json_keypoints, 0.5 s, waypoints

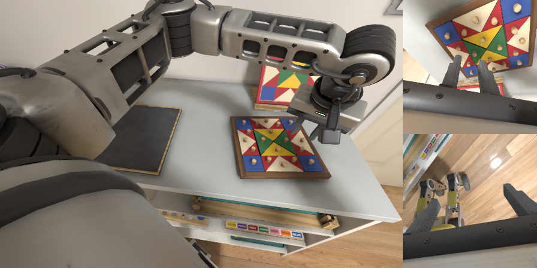R 274 -296 1059, 0 0 -100, 0 -100 0, 110. L 478 29 948, 30 2 -95, -5 100 0, 29. Base. Head 39 47. Camera 102 50 1242, 53 43 -74, 63 -78 0
{"right": {"points": [273.8, -296.4, 1179.0, 273.9, -231.5, 1059.0, 273.7, -361.5, 1059.1]}, "left": {"points": [441.4, 26.8, 1062.2, 476.4, 53.4, 947.9, 478.9, 4.0, 947.8]}, "base": [0.0, 0.0, 0.000], "head": [0.681, 0.828]}

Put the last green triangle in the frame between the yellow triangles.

{"right": {"points": [273.8, -296.2, 1179.1, 274.0, -231.3, 1059.1, 273.8, -361.3, 1059.1]}, "left": {"points": [404.8, -67.2, 1087.6, 447.0, -45.1, 974.8, 443.5, -94.5, 974.6]}, "base": [-0.2, 0.0, 0.000], "head": [0.680, 0.828]}
